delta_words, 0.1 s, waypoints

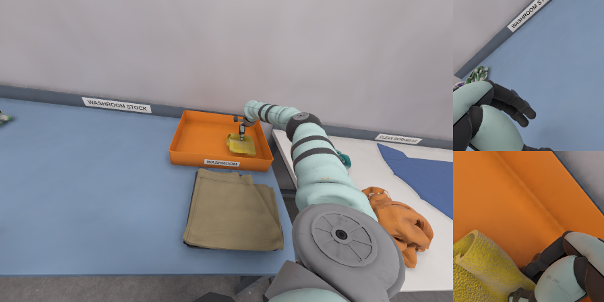R 150 470 674, 1 97 -24, -4 24 97, 4, tips 12 23 104, 18 40 105, 4 40 106. L -468 335 97, 0 100 0, 46 0 -89, 37, tips 13 -14 104, 18 -64 105, 3 -64 105. Base. Head -43 32. Camera 1297, 10 65 76, 99 -15 0

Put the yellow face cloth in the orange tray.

R right 1 up 16 near 4 tipaway 0 close 4t506541479i496475484m501485490 L right 0 open 1t500500501i500500500m500500500 B500499501
